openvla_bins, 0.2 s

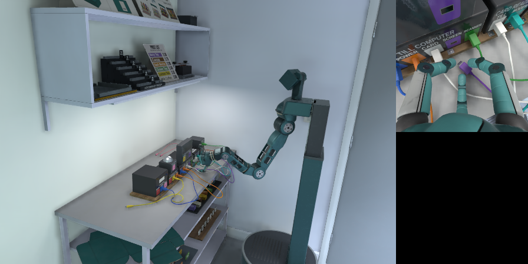R -5 230 1927, -50 51 70, 87 27 42, 32, tips 0 -23 153, 19 11 153, -24 14 153. Base. Camera 1671, 4 -95 -30

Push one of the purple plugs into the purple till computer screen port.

129 121 126 128 128 128 61 128 128 128 128 128 128 129 127 128 128 128 128
